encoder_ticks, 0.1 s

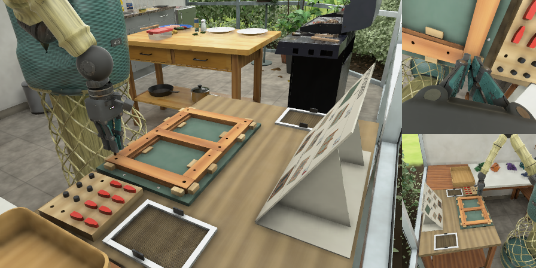R joints 149 33 -9 123 -53 -29 24, 564 -440 79, 0 0 -100, -3 -100 0, 7. Torso joints 681. Base. Camera 1161 -937 493, -46 75 -48, 87 49 -5
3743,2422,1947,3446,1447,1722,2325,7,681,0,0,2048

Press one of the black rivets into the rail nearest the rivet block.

3733,2420,1946,3444,1445,1730,2327,0,681,0,0,2048
